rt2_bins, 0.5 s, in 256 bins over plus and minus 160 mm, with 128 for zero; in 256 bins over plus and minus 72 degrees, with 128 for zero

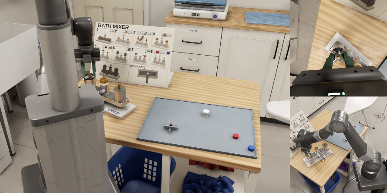R 569 -225 123, 0 0 -100, -28 -96 0, 33. Base. Camera -660 67 737, 78 -36 -51, -42 -91 0

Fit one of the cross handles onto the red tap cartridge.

0 128 128 131 128 128 128 137 128 128 128
